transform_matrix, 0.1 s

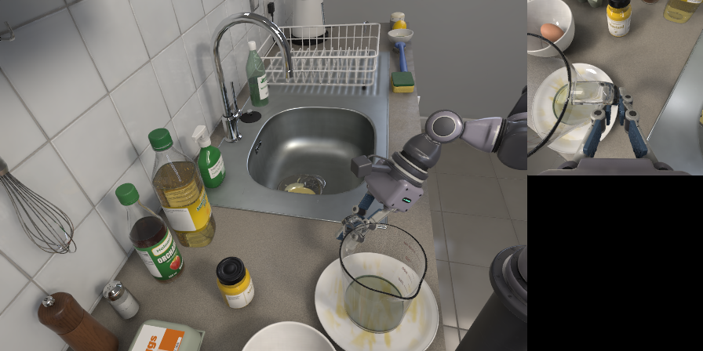R 343 31 995, 52 37 -77, 52 -85 -5, 9. Camera 330 412 1479, 28 -70 -65, -95 -27 -12
matrix: 0.674 0.521 0.525 0.343 0.372 -0.852 0.368 0.031 0.639 -0.053 -0.768 0.995; gripper: 0.009

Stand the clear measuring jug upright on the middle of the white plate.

matrix: 0.676 0.520 0.522 0.343 0.369 -0.852 0.372 0.031 0.638 -0.059 -0.767 0.993; gripper: 0.000
